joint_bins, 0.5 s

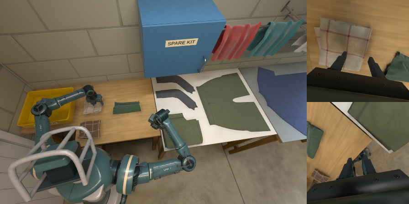R joints 59 70 -36 119 -80 108 -111, 365 -307 159, 2 17 -99, -37 -91 -16, 33. L joints 93 37 -100 84 94 -83 59, 527 197 42, -1 1 -100, 21 -98 -1, 64. Torso joints 321. Base. Camera 42 -324 1080, 49 5 -87, 14 -99 2

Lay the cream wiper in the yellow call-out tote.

128 128 128 128 128 128 128 77 120 128 126 127 123 135 128 149 128 128 128 128
